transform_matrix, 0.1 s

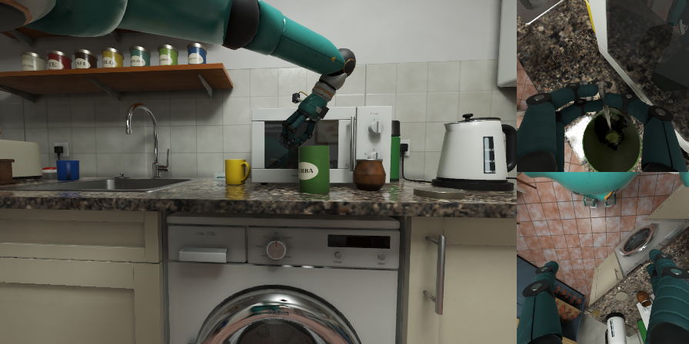R 304 16 390, 0 0 -100, 0 100 0, 126, tips 0 -75 146, 12 74 147, -12 74 147. L 610 441 142, -14 56 -82, 99 9 -11, 3, tips 0 10 129, 12 -14 131, -12 -7 131. Camera 157 69 82, 65 76 -5, 76 -65 0
right matrix: -1.000 0.000 0.000 0.304 0.000 1.000 0.001 0.016 0.000 0.001 -1.000 0.390; gripper: 0.126; thumb: 0.000 -0.075 0.146; index: 0.012 0.074 0.147; middle: -0.012 0.074 0.147
left matrix: -0.013 0.990 -0.138 0.610 0.827 0.088 0.555 0.441 0.562 -0.107 -0.820 0.142; gripper: 0.003; thumb: 0.000 0.010 0.129; index: 0.012 -0.014 0.131; middle: -0.012 -0.007 0.131

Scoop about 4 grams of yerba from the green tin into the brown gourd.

right matrix: -1.000 0.000 0.000 0.304 0.000 1.000 0.000 0.016 0.000 0.000 -1.000 0.390
left matrix: -0.049 0.992 -0.119 0.605 0.893 0.097 0.439 0.450 0.447 -0.085 -0.890 0.140; gripper: 0.001; thumb: 0.000 0.008 0.127; index: 0.012 -0.013 0.131; middle: -0.012 -0.003 0.128
